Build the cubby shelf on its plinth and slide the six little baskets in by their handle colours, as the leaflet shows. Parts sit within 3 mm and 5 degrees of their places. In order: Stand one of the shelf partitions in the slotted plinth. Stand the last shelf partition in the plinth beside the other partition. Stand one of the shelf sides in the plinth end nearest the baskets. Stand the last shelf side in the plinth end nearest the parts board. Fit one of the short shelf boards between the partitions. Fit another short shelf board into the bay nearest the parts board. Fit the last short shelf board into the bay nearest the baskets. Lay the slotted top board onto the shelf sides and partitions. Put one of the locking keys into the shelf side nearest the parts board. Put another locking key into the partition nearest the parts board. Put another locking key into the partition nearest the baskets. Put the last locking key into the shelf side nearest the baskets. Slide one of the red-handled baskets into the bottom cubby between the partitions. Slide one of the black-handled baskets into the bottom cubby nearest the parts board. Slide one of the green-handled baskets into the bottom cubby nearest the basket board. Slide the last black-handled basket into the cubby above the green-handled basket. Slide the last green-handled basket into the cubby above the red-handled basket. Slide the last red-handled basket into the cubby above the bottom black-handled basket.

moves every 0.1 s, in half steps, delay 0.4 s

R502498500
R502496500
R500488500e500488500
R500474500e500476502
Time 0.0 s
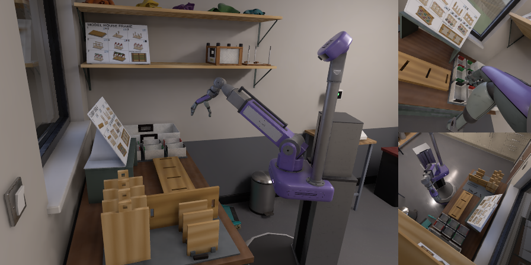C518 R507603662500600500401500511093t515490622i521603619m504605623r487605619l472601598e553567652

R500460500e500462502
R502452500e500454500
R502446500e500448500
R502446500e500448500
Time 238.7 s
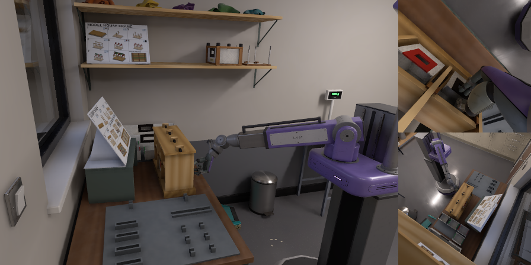C518 R494662586407519468518598506013t515534622i523561623m507562623r492531575l482532568e559618587

R525498506
R550498515t500499500i500501500m500501500r500500501l501501501
R570496526501498494500t500497500i500502501m500502500
R575492536503496488500
R573488552504494478500r500500499
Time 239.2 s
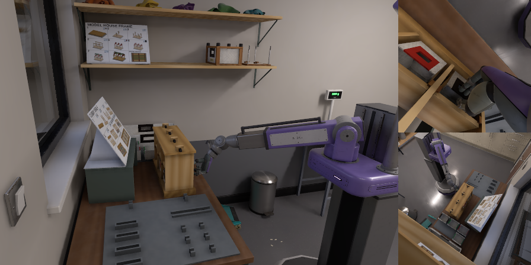C518 R493662585407518468517598506013t515534622i523562623m507562623r491531578l482532570e558619587

R569484563505492470500r500500499
R563480568506490467500
R561478567506490467500
R559476569507490465500
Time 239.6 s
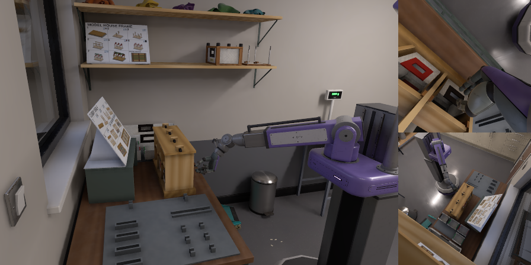C518 R505662590408521467520598507017t515531622i523564623m507563623r491531579l482532570e568617590

R553476565506490467500
R542480554505492472500
R531484539503494480500
R517490521503498488500
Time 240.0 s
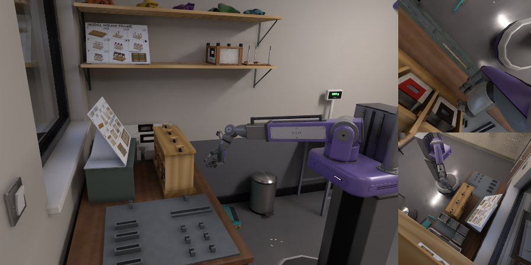C518 R519659603417541463540591513018t515531622i523564623m507564623r491531579l482532570e572608602

R506496508501500494500
R500498500500500498500
hold
hold
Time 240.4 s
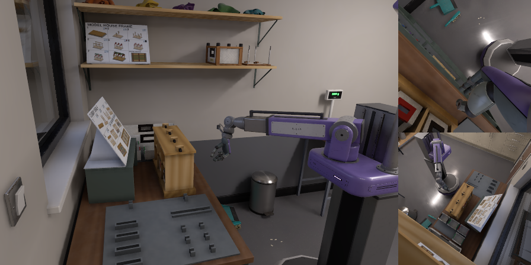C518 R528655614429557460555581519018t515531622i523564623m507564623r491531579l482532570e571601611

hold
hold
R500500498
hold
hold
